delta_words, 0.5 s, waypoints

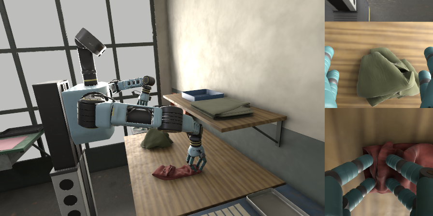R 146 571 837, 0 100 0, -96 0 -27, 15, tips 19 -15 131, 19 17 131, -19 17 131, -19 -13 131. L -181 318 1159, -36 93 -9, -27 0 96, 112, tips 19 66 131, 19 -66 131, -19 -66 131, -19 66 131. Base. Camera 589, -2 25 97, 100 8 0

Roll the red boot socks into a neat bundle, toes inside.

R left 2 down 3 near 1 tipaway 0 close 15t500509500i500493501m500492500r500511500 L right 1i500501500m500500500r500500500 B500500500
